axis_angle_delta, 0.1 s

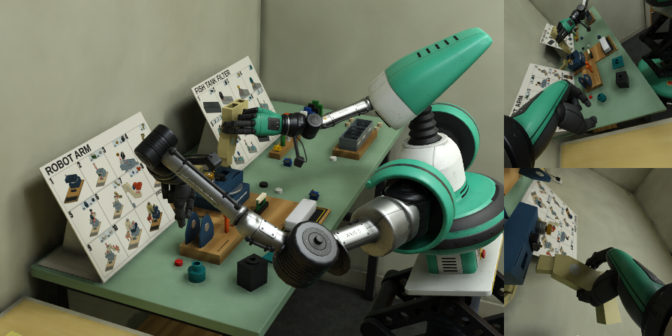R 635 -126 218, 98 2 -17, 6 91 41, 44, tips 15 17 124, 24 76 125, 7 76 125, -10 43 56, -22 42 51. L 491 410 236, 0 1 -100, -19 98 1, 12, tips 15 -28 124, 15 -66 125, 6 -44 74, -10 -40 66, -22 -39 60. Base. Camera -121 1502 910, 36 -84 -41, -92 -40 2

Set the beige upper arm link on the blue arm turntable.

right position: 0.2 0.5 -1.3; rotation: -0.57 -0.33 0.75 1.8; gripper: 3.0; thumb: 0.2 2.7 -0.6; index: -0.1 -1.3 -0.2; middle: -0.1 -1.3 -0.4; ring: 0.0 0.0 0.0; little: 0.1 -0.1 0.1
left position: 0.0 0.0 0.0; gripper: 1.2; thumb: 0.0 0.0 0.0; index: 0.0 0.0 0.0; middle: 0.0 0.0 0.0; ring: 0.0 0.0 0.0; little: 0.0 -0.1 0.0
base: 0.0 0.0 0.0
